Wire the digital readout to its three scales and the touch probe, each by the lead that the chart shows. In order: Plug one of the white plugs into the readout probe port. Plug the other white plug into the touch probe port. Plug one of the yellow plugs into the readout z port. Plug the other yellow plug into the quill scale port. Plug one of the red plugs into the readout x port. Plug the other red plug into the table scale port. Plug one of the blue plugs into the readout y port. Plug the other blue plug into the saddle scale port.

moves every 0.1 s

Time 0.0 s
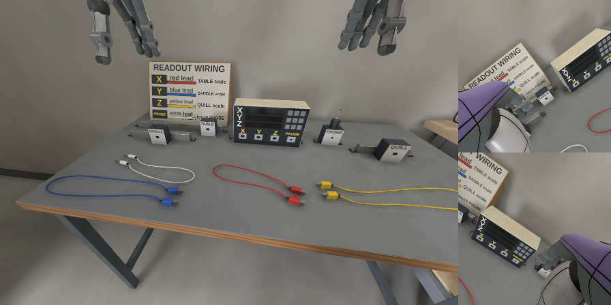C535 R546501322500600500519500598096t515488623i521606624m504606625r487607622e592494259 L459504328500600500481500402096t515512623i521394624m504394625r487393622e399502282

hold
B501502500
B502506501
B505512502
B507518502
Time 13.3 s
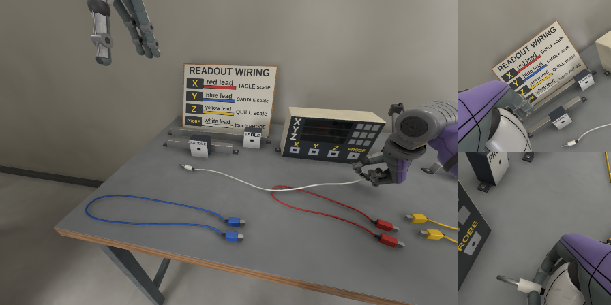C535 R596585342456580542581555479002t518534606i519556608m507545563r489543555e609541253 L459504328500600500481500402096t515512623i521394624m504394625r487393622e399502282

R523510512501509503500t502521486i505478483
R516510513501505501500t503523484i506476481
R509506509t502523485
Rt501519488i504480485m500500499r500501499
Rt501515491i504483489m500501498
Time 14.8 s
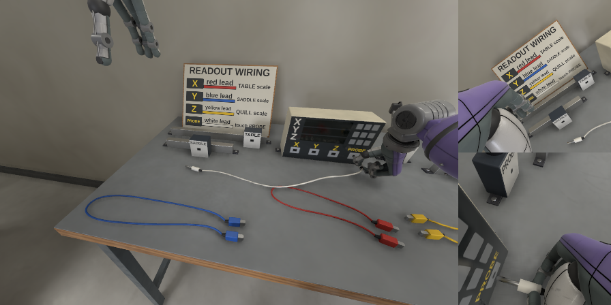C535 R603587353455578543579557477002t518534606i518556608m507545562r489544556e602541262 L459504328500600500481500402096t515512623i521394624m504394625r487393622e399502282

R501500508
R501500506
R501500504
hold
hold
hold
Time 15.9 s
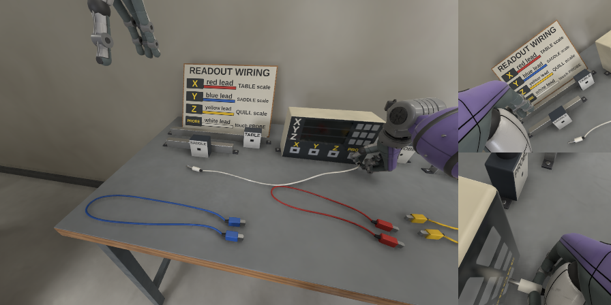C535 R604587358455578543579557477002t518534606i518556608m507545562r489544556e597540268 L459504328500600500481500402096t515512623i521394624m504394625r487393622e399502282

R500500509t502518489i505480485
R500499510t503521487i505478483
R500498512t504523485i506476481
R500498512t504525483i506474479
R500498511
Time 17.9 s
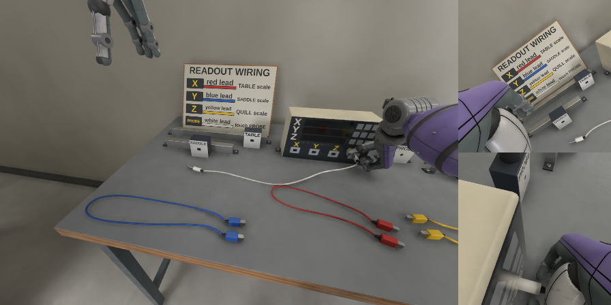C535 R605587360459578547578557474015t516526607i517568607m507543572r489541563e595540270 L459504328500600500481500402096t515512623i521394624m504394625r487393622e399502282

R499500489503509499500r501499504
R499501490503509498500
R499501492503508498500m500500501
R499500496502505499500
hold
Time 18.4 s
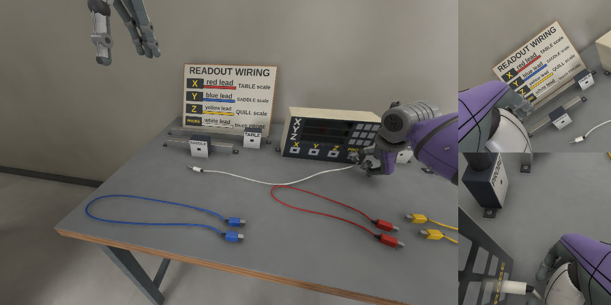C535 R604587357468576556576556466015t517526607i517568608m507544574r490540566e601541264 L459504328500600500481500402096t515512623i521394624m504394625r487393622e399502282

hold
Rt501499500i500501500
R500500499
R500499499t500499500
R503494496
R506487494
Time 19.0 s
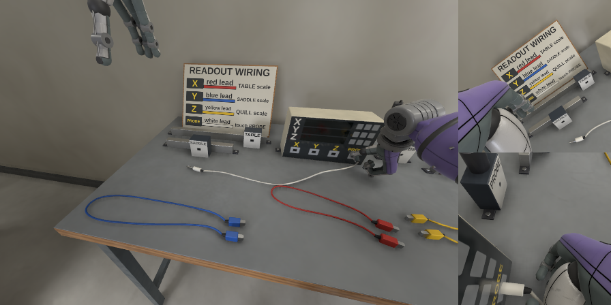C535 R605586356468577556576556466016t517525607i517569608m507544574r490540566e602541263 L459504328500600500481500402096t515512623i521394624m504394625r487393622e399502282

R507479490
R506474487
R503471483
R500469480
R497472478
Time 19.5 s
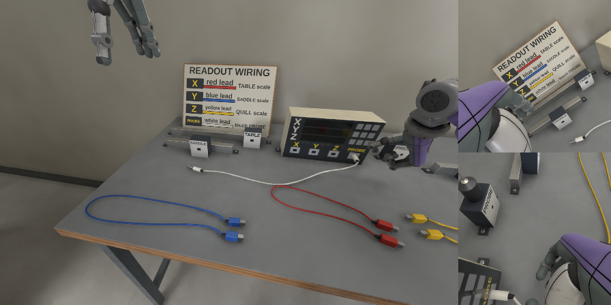C535 R607570347468576556576556466016t517525607i517569608m507544574r490540566e607536256 L459504328500600500481500402096t515512623i521394624m504394625r487393622e399502282

R496478479
R497488487
hold
hold
hold
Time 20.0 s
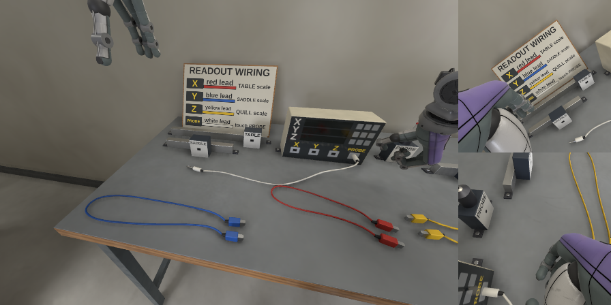C535 R606566342468577556576556466016t517525607i517569608m507544574r490540566e610534252 L459504328500600500481500402096t515512623i521394624m504394625r487393622e399502282

L499498500497501498500
L496498500493502495500
L492509498490503493500
L488523497489504492500
L484537496488504491500
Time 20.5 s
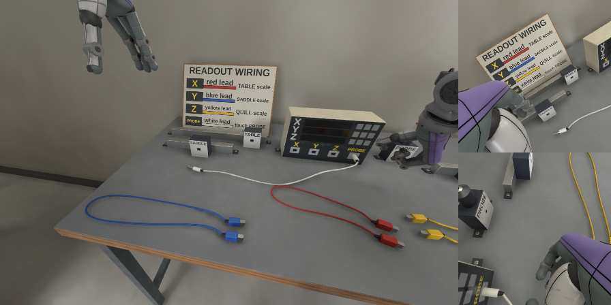C535 R606566342468577556576556466016t517525607i517569608m507544574r490540566e610534252 L456508327509599486477489403096t515512623i521394624m504394625r487393622e396506282

L482546495488504492500
L482549494489504493500
L483550494489503493500
L484552495488503494500
L484550495488504494500
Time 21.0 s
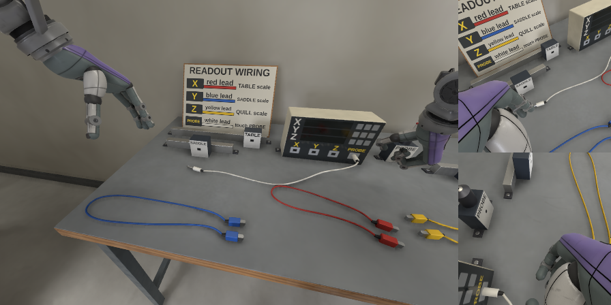C535 R606566342468577556576556466016t517525607i517569608m507544574r490540566e610534252 L446538323521590462467470411096t515512623i521394624m504394625r487393622e384522273

L486543496488504494500
Re500500501 L489536497488503494500e493509490
L494523499490502495500
L496512500493502496500
L498504500496501499500
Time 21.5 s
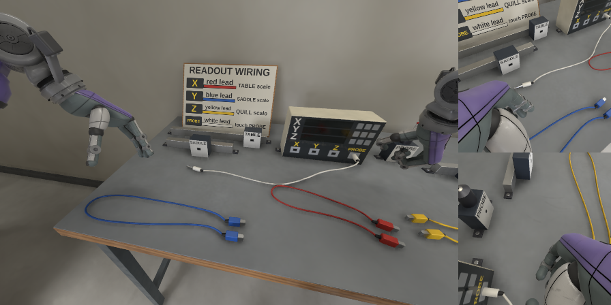C535 R606566342468577556576556466016t517525607i517569608m507544574r490540566e610534252 L442551321526579445459458419096t515512623i521394624m504394625r487393622e380527268

L500501500
L501499500500500500500
hold
hold
R499500501499496499500
R496500501499491497500
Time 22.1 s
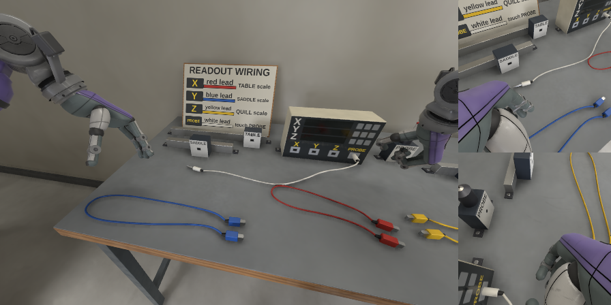C535 R606566342467577555577555468016t517525607i517569608m507544574r490540566e610534252 L442551321526579445459458419096t515512623i521394624m504394625r487393622e381527269

R490500502499488495500
R483500502498486494500
R474501503498484494500
R465502504498482494500
R457503505499482494500
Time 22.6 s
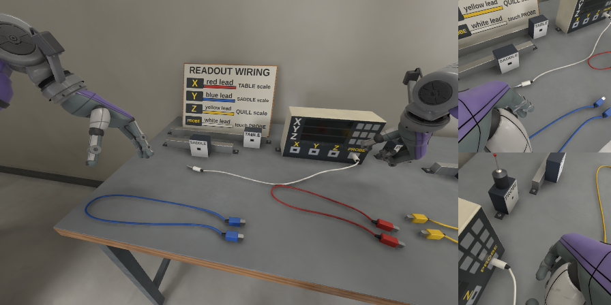C535 R594566343462582542588546490016t517525607i517569608m507544574r490540566e608534255 L442551321526579445459458419096t515512623i521394624m504394625r487393622e381527269

R451503505500483494500
R447503505500483494500
R446503505500484494500
R444504505500484494500
R445505505501486495500
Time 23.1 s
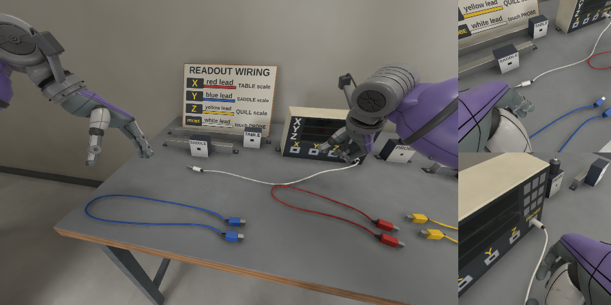C535 R565568346461587530592535518016t517525607i517569608m507544574r490540566e601534265 L442551321526579445459458419096t515512623i521394624m504394625r487393622e381527269

R443504505502486495500
R444504505502486495500
R446505505501486495500
R444505505502486495500
R444505505503486496500
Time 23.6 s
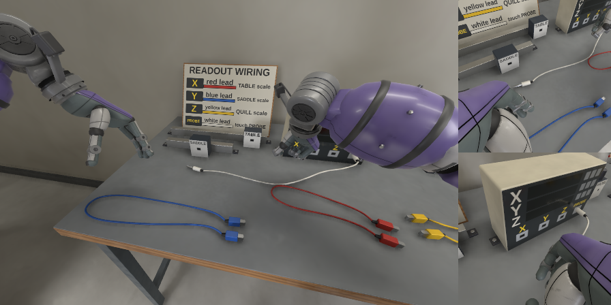C535 R535571348463590522587525543016t517525607i517569608m507544574r490540566e586535277 L442551321526579445459458419096t515512623i521394624m504394625r487393622e381527269

R445506505503486496500
R446507505503485495500
R445507505503485495500
R445507504504484495500
R447508504505483496500
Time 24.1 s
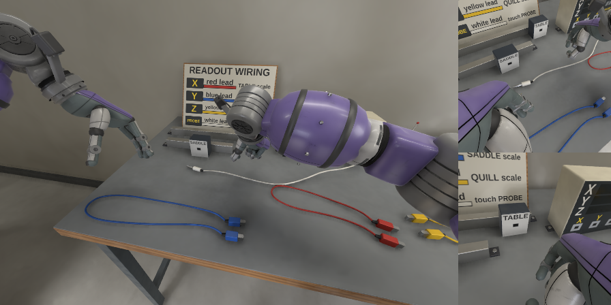C535 R505575351466592517573514567016t517525607i517569608m507544574r490540566e567535286 L442551321526579445459458419096t515512623i521394624m504394625r487393622e381527269

R451509504505482496500 L500500500
R457509504505483496500
R466509503505484497500
R475509502505486498500
R484509501504489498500
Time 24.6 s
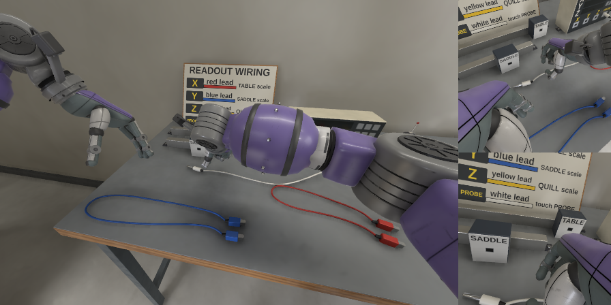C535 R483580353468593515549503587016t517525607i517569608m507544574r490540566e554536289 L442551321526579445459458419096t515512623i521394624m504394625r487393622e381527269

R489509501503493499500
R494506500501496500500
hold
R501500500
hold
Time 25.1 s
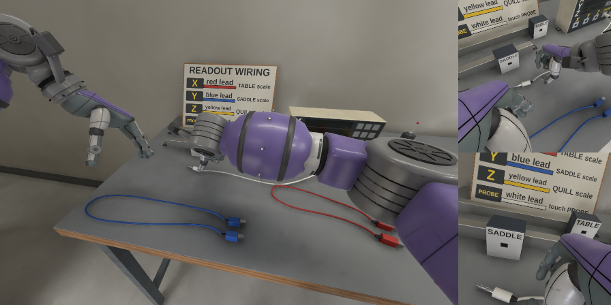C535 R480582353468593515542500591016t517525607i517569608m507544574r490540566e553538289 L442551321526579445459458419096t515512623i521394624m504394625r487393622e381527269

hold
hold
R490502505
R481505509
R479512509
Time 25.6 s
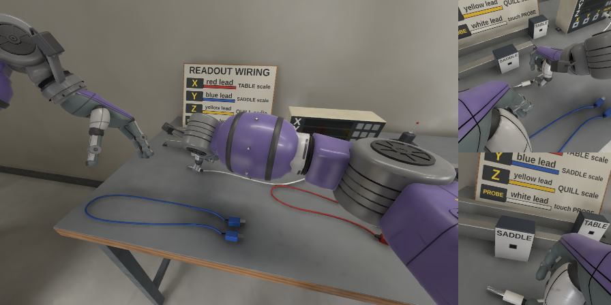C535 R476584355467593515542500591016t517525607i517569608m507544574r490540566e548538290 L442551321526579445459458419096t515512623i521394624m504394625r487393622e381527269

R485517507
R491520505501500500500
R495520502
R498516501
R500512500
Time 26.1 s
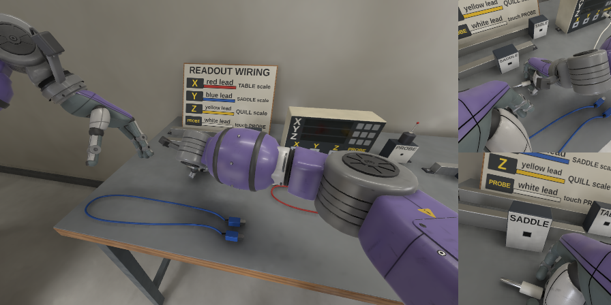C535 R471594357468593515542500591016t517525607i517569608m507544574r490540566e542543289 L442551321526579445459458419096t515512623i521394624m504394625r487393622e381527269

R500507500
hold
hold
Rt500503500i500497500
Rt500505500i500495500
hold
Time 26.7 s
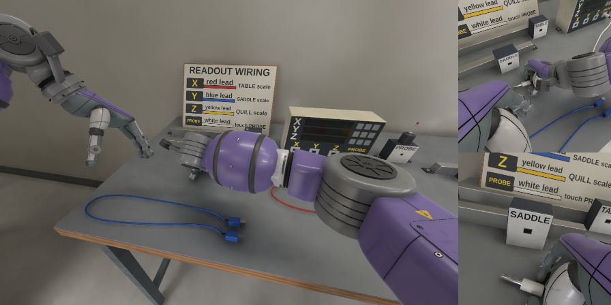C535 R471595357467593515542500591011t517528606i517565608m507544574r490540566e542544289 L442551321526579445459458419096t515512623i521394624m504394625r487393622e381527269

Rt500503500i500495500
Ri500495500
Rt500502500i500495500
Rt500503500i501495500
Rt500503500i501495500
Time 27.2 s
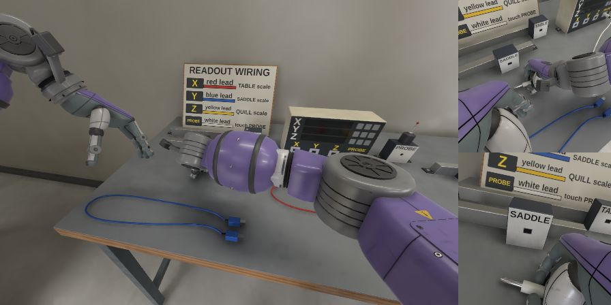C535 R471595357468593515542500591004t517532606i518559608m507544574r490540566e542544289 L442551321526579445459458419096t515512623i521394624m504394625r487393622e381527269

Rt500503500i500497500
Rt501509495i502491494m500500499r500500499
Rt502519489i504482487m500500497r500500497
Rt503523485i505479483
Rt502518490i503483489m500500497r500500497
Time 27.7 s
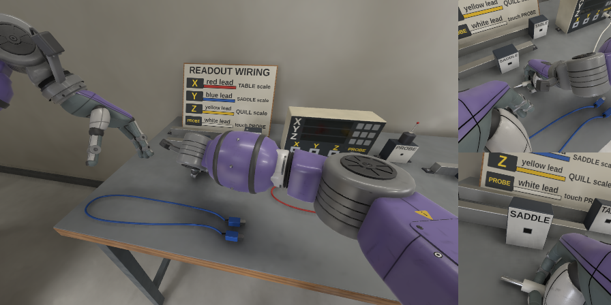C535 R471595357468593516542500591001t518535605i519557607m507544571r490540563e542544289 L442551321526579445459458419096t515512623i521394624m504394625r487393622e381527269

Rt502515492i503485492m500500497r500500497
Rt501512494i502488494m500500497
Ri502487493m500500497r500500497
Rm500500497
Rt502512493m500500497r500501497
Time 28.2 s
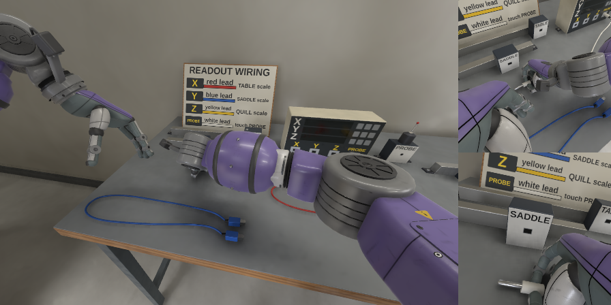C535 R471595357468593516542500591001t517534606i522557608m507544567r490541559e542544289 L442551321526579445459458419096t515512623i521394624m504394625r487393622e381527269

hold
R500499500t503512493m500500497
R500493500m500501498r499501499
R500485500
R500477500
R501473500
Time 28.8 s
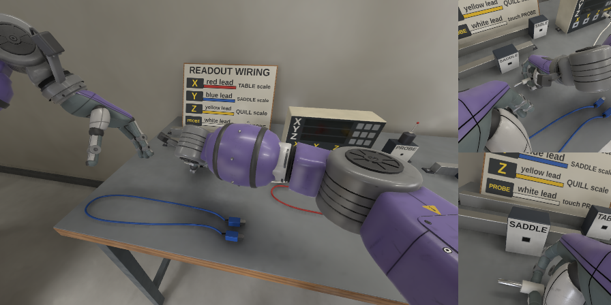C535 R471589357467593516542500591001t517534606i522557608m507545563r489542556e542541289 L442551321526579445459458419096t515512623i521394624m504394625r487393622e381527269

R500470500
R500469500
R499472500
R500476500
R500486500
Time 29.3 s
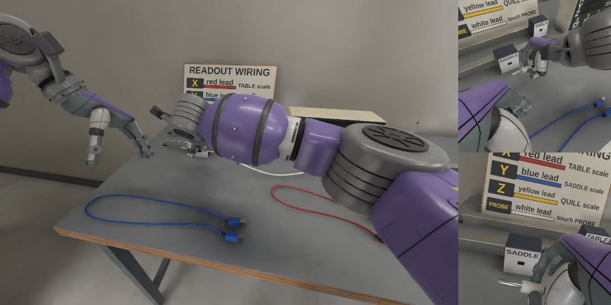C535 R471574357468593516542500591002t517534606i522557608m507545563r489542556e543533290 L442551321526579445459458419096t515512623i521394624m504394625r487393622e381527269

R500495500t504513493m500500499r500501499
R500500500
hold
hold
hold
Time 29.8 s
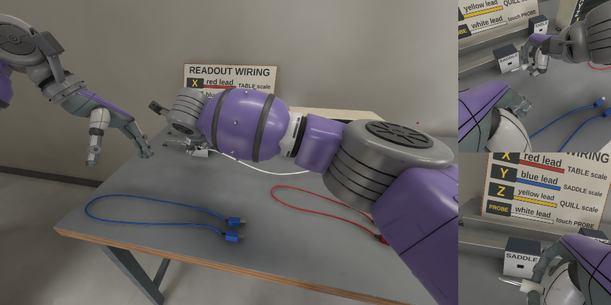C535 R471572357468593516542500591002t519534606i522557608m507545562r489543555e543532290 L442551321526579445459458419096t515512623i521394624m504394625r487393622e381527269

hold
hold
hold
B501498500
B504492500
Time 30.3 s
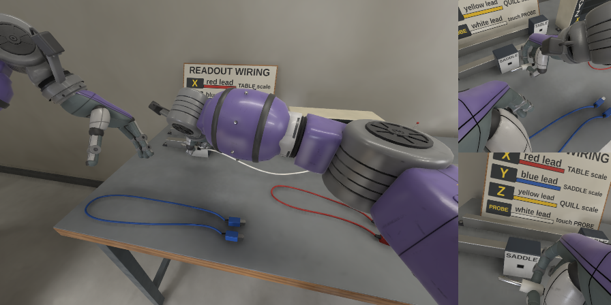C535 R471572357468593516542500591002t519534606i522557608m507545562r489543555e543532290 L442551321526579445459458419096t515512623i521394624m504394625r487393622e381527269

B508486500
B512480500
B514474500
B517470500
B518468500
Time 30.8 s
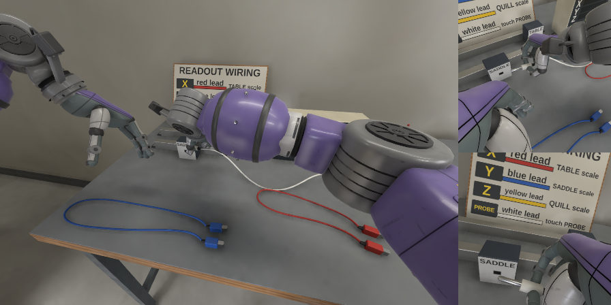C535 R471572357468593516542500591002t519534606i522557608m507545562r489543555e543532290 L442551321526579445459458419096t515512623i521394624m504394625r487393622e381527269

B519467500
B519467500
B518468500
B516470500
B514475500
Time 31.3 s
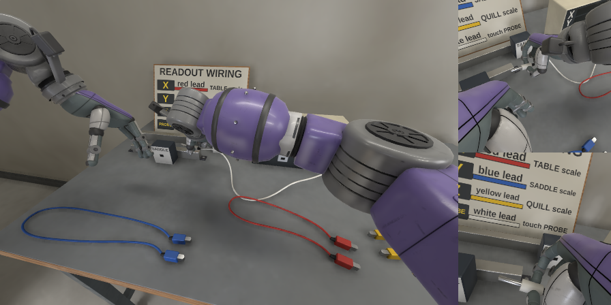C535 R471572357467593515542500591002t519534606i522557608m507545562r489543555e542532290 L442551321526579445459457419096t515512623i521394624m504394625r487393622e380527269

B512480500
B508486500
B504492500
hold
hold
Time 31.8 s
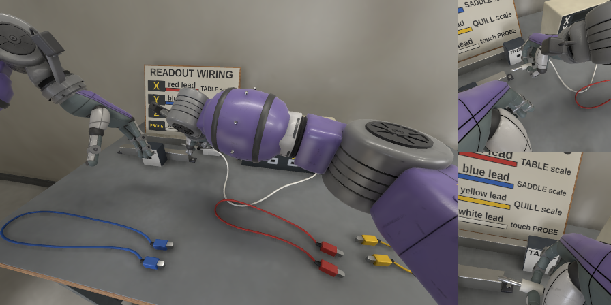C535 R471572357467593515542500591002t519534606i522557608m507545562r489543555e542532290 L442550321526579445459457419096t515512623i521394624m504394625r487393622e380527269

hold
Rt504513493
hold
hold
hold
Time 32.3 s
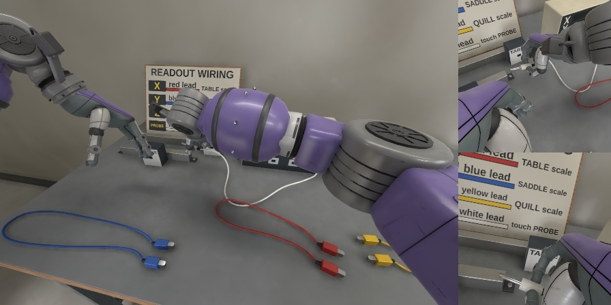C535 R471572357468593516542500591002t521534606i522557608m507545562r489543555e543532290 L442551321526579445459458419096t515512623i521394624m504394625r487393622e381527269

hold
R501500500499503500500
R503500499497506501500
R507500498496509502500
R514501496495511502500
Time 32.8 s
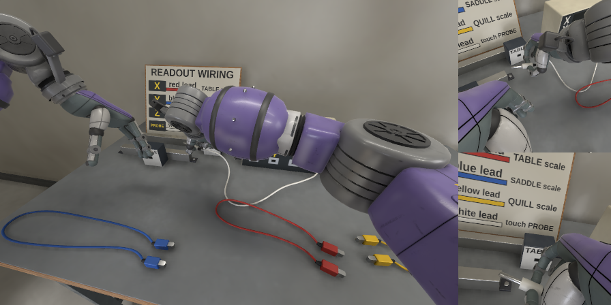C535 R473572357467593515550504587002t521534606i522557608m507545562r489543555e542532290 L442551321526579445459458419096t515512623i521394624m504394625r487393622e381527269

R525501494494514502500
R535501491494515503500e524491499
R544502488494515504500t501514492i500486491e534491498
R550502487494515504500t502517490i501483489
R553503487494515504500t502520488i502481487
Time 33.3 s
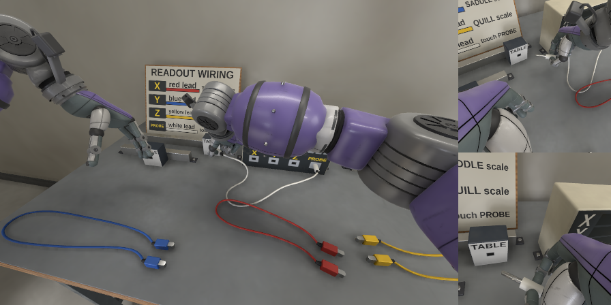C535 R493573351465593514571516569001t522534606i519556607m507545562r489543555e557530289 L442551321526579445459458419096t515512623i521394624m504394625r487393622e381527269

R551503487494513504500t501522486i504480486
R552503487495512504500t501524484i505479484
R552502487496511503500t501526483i506476482
R551503487496511503500
R552504488496511504500i506476481
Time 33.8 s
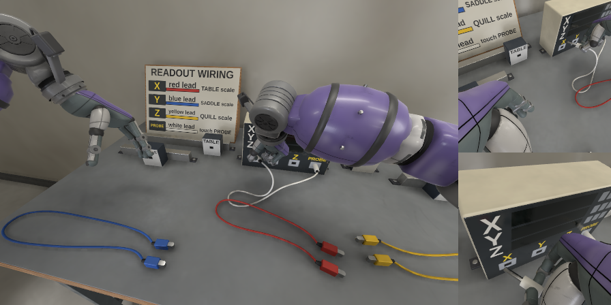C535 R521575344462591515583526549000t523536605i518557608m507545562r489543555e580532281 L442551321526579445459458419096t515512623i521394624m504394625r487393622e381527269

R552504488496511504500t500523484i506477482
R552504488497510504500t500519487i505480485m500501499r500501499
R553504489497510504500t499515491i504483489m500501498r500501498
R554504489497511504500t498511494i503487492r500501499
R553504490497511504500t498511494
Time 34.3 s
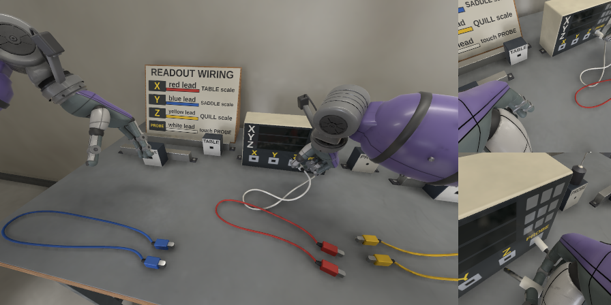C535 R550577338458589519588536530001t522535606i518557608m507546561r489544554e599534266 L442551321526579445459458419096t515512623i521394624m504394625r487393622e381527269

R552505490497511504500m500500501r500500501
R553506491498512504500
R553506491498512505500
R552506492498512506500
R552507494498513506500
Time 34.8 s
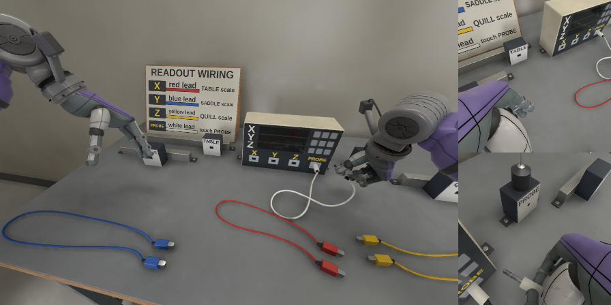C535 R579580333454585525589545508002t521535606i518557608m507546562r489544555e611536251 L442551321526579445459458419096t515512623i521394624m504394625r487393622e381527269

R552508496499514506500
R550509498499515506500
R540509501499514506500
R531509504500513505500t498513494i503486491m500499501
R523510509500509503500
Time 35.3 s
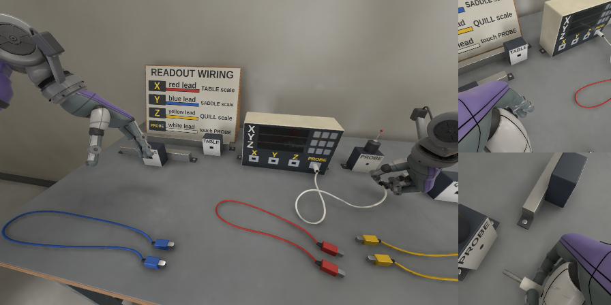C535 R603584333452580536582555485002t521535606i518557608m507545562r489544555e614538245 L442551321526579445459458419096t515512623i521394624m504394625r487393622e381527269

R516509511500505502500t499511494i503487491
R508506508
hold
hold
hold
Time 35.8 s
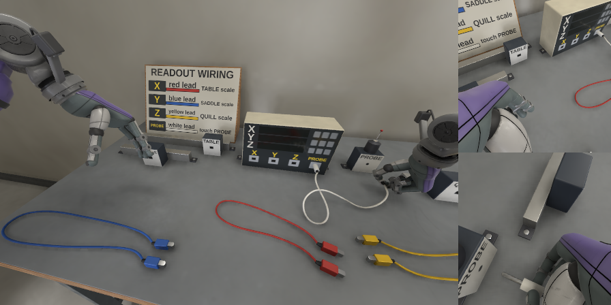C535 R607587336452579538580557481001t520534606i518557608m507545563r489544555e612539247 L442551321526579445459458419096t515512623i521394624m504394625r487393622e381527269

R501500507504497499500
R501500513508494499500
R501500510
R501500503502499500500
Rt499512494
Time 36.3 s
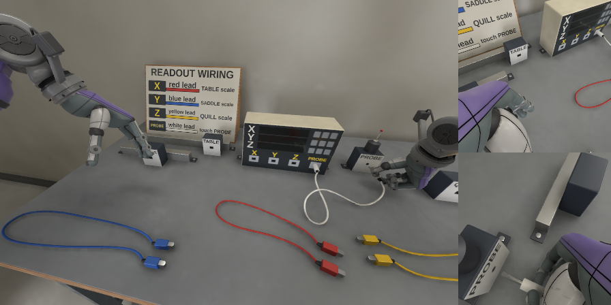C535 R607587340451577541581557490001t520534606i518557608m507545563r489544555e612540247 L442551321526579445459458419096t515512623i521394624m504394625r487393622e381527269

R500500500
R500500501
R501500504
R502499507
R501499509
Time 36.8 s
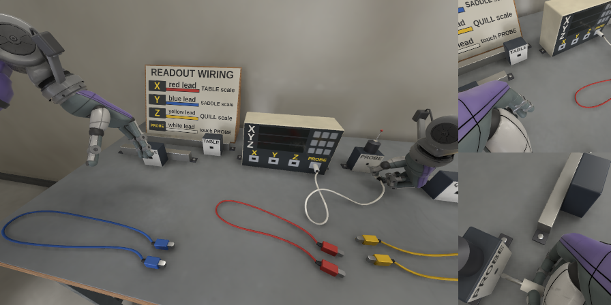C535 R608587341451577541581557490001t519534606i518557608m507545563r489544555e612540249 L442551321526579445459458419096t515512623i521394624m504394625r487393622e381527269

R501500508
R501501506
R501500505
hold
R500500501i503485490
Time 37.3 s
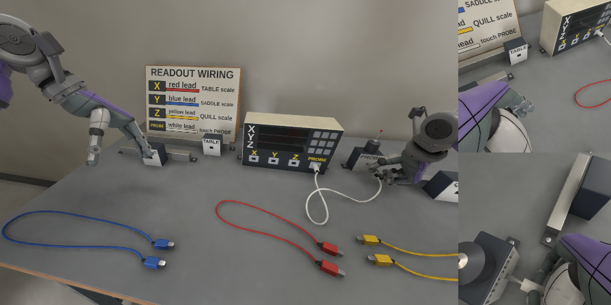C535 R608587345451577541581557490001t519534606i518557608m507545563r489544555e610540252 L442551321526579445459458419096t515512623i521394624m504394625r487393622e381527269

Rt500516492i504483487r500499501
R500500500500499500500t500518490i504481485
Rt501521488i505479483
Rt502523486i506477481
R499500501t502525483i506475478
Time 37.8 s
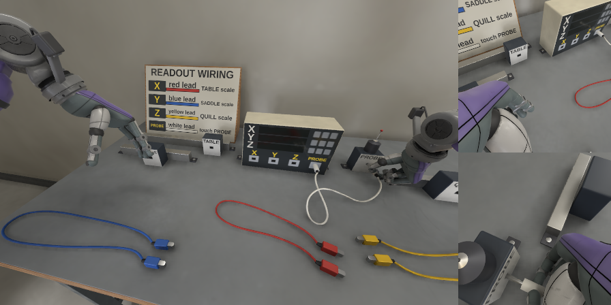C535 R608587345450577540581558490001t519535606i519556608m507545563r489543556e610540252 L442551321526579445459458419096t515512623i521394624m504394625r487393622e381527269

R500500503t502524485i506476480r500500499
R501500506t501520489i505479484m500501499
R501499508t501519490i505480485
R501499509t500514492i504483488r500501499
R501499510t501516491i504482486r500501500
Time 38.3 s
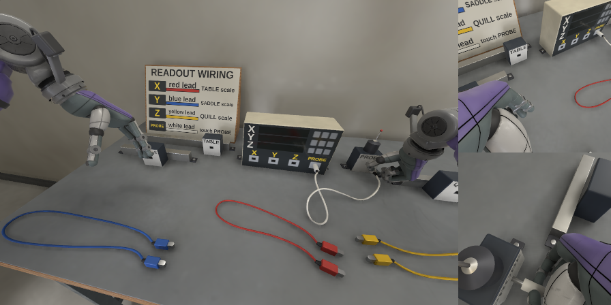C535 R609587347450577540581558490001t518535606i519557608m507546562r489543555e608540255 L442551321526579445459458419096t515512623i521394624m504394625r487393622e381527269

R500499510t501519489i505480484
R501498511t502522487i505478482m500499501r500500501
R501498512t503524485i506476480
R501498513t505526482i506475480
R501498515
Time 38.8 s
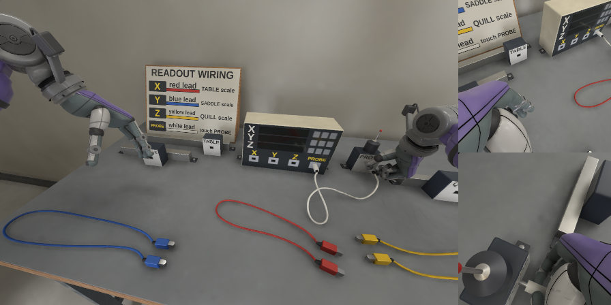C535 R609587350451577540581557489000t514536605i518557608m507545563r489544556e606540259 L442550321526579445459458419096t515512623i521394624m504394625r487393622e381528269

hold
hold
hold
hold
R499500502t504513493i503485491
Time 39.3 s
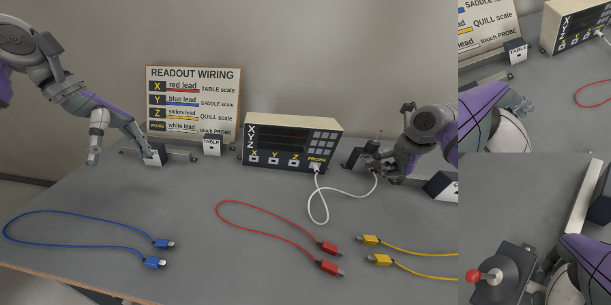C535 R609587352451577540581557489000t513536605i518558608m507545563r489544556e604540260 L442550321526579445459458419096t515512623i521394624m504394625r487393622e381527269

R499500500t500499500i500499500
R499500500i500501500
Rt500498500
Rt500498499i500501499
Rt500497500i500501499
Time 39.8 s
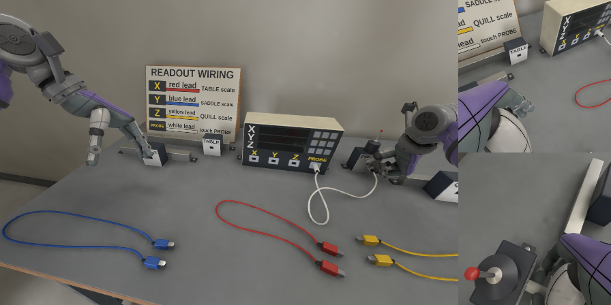C535 R609586352450577541581557490004t514534605i518560609m507545563r489544556e605540259 L442551321526579445459458419096t515512623i521394624m504394625r487393622e381527269

Rt501491501i499509499m500499504r500498504
R500500499500501500500t502492501i499510499m500499506r500499505
R500500495500506500500t503496501i499506499m500500506r500499505
R499501491501510499500i500501500m500500506r500499505
R498501489501513499500i500498500m500500506r500499504
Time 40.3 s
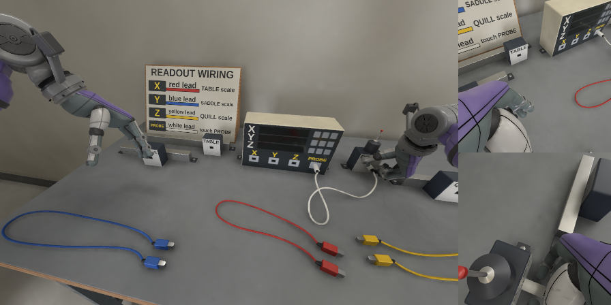C535 R609587350454577545581557484016t516526606i517569607m507544570r490542562e607540257 L442551321526579445459458419096t515512623i521394624m504394625r487393622e381527269

R498500488501515499500r500498504
R498500489501515499500
R498501492501514499500
R499501496501508499500
hold
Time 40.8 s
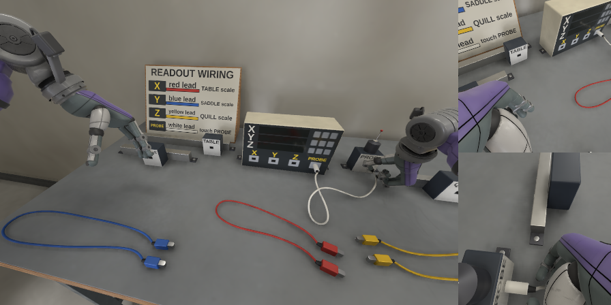C535 R609587346468576556576556467015t517526606i517567607m507544574r490540566e610541252 L442551321526579445459458419096t515512623i521394624m504394625r487393622e381527269

hold
hold
R500500501500500501500t501504500i501495500
R500500502
R500500502t501504500i501495500
Ri500495500
